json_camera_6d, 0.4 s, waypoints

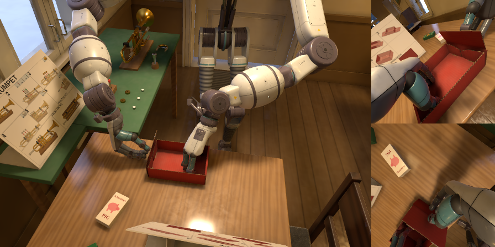R -157 103 1028, 88 45 15, -45 69 56, 12, tips 22 42 153, 30 74 155, 6 74 154. L 31 148 1046, -1 72 69, 45 -62 65, 50, tips 21 -23 153, 30 -93 154, 6 -94 154. Camera 1591, 1 -72 -69
{"right": {"position": [-0.157, 0.103, 1.028], "rotation": [-0.146, 0.566, -0.811, -0.448, 0.693, 0.565], "gripper": 0.012, "thumb": [0.022, 0.042, 0.153], "index": [0.030, 0.074, 0.155], "middle": [0.006, 0.074, 0.154]}, "left": {"position": [0.031, 0.148, 1.046], "rotation": [-0.895, -0.314, 0.317, 0.446, -0.615, 0.650], "gripper": 0.050, "thumb": [0.021, -0.023, 0.153], "index": [0.030, -0.093, 0.154], "middle": [0.006, -0.094, 0.154]}}

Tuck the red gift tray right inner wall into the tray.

{"right": {"position": [-0.141, 0.110, 1.030], "rotation": [-0.144, 0.572, -0.808, -0.384, 0.720, 0.578], "gripper": 0.012, "thumb": [0.022, 0.041, 0.153], "index": [0.030, 0.074, 0.154], "middle": [0.005, 0.074, 0.154]}, "left": {"position": [0.031, 0.158, 1.057], "rotation": [-0.899, -0.306, 0.313, 0.438, -0.616, 0.655], "gripper": 0.049, "thumb": [0.025, -0.025, 0.154], "index": [0.030, -0.095, 0.155], "middle": [0.006, -0.093, 0.154]}}
